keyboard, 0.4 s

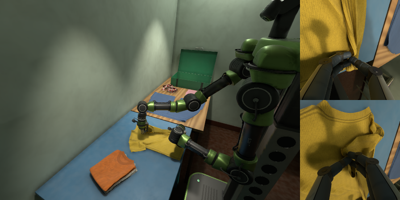R -19 712 856, 19 90 39, 29 -43 85, 0, tips 0 -5 144, 12 2 146, -12 3 146. L 249 713 805, 24 83 50, 36 -56 75, 0, tips 0 6 145, 12 -6 146, -12 -4 146. Base. Camera 742, 1 46 89, 100 -2 0

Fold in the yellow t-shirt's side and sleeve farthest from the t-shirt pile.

R> w1 thumb 0 -1 1 middle 0 1 1 L> r1 middle 0 -1 0
